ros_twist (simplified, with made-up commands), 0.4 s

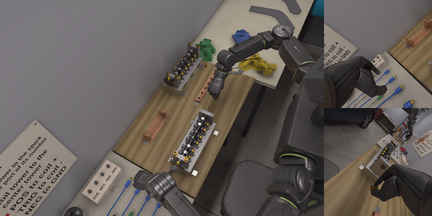R 436 -137 132, 0 -1 -100, 9 100 -1, 3, tips 13 28 104, 13 48 105, 6 38 53, -9 34 48, -18 34 44. L 523 399 210, 1 0 -100, -100 10 -1, 20, tips 13 -17 104, 13 -62 105, 6 -36 62, -9 -34 56, -18 -33 50. Base. Camera 275 560 1108, 33 -45 -83, -88 -46 -10

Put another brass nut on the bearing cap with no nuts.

right_twist: {linear: {x: -0.023, y: 0.178, z: 0.124}, angular: {x: 0.00, y: -0.01, z: 0.05}}
right_gripper: {position: 0.000}
right_thumb: {thumb_x: 0.000, thumb_y: 0.000, thumb_z: 0.000}
right_index: {index_x: 0.000, index_y: 0.000, index_z: 0.000}
right_middle: {middle_x: 0.000, middle_y: 0.000, middle_z: 0.000}
right_ring: {ring_x: 0.001, ring_y: 0.002, ring_z: -0.002}
right_little: {little_x: 0.000, little_y: 0.000, little_z: 0.000}
left_twist: {linear: {x: 0.000, y: 0.001, z: 0.000}, angular: {x: 0.00, y: 0.00, z: 0.00}}
left_gripper: {position: 0.020}
left_thumb: {thumb_x: 0.000, thumb_y: 0.000, thumb_z: 0.000}
left_index: {index_x: 0.000, index_y: 0.000, index_z: 0.000}
left_middle: {middle_x: 0.000, middle_y: 0.000, middle_z: 0.000}
left_ring: {ring_x: 0.000, ring_y: 0.000, ring_z: 0.000}
left_little: {little_x: 0.000, little_y: 0.000, little_z: 0.000}
cmd_vel: {linear: {x: 0.000, y: 0.000}, angular: {z: 0.000}}
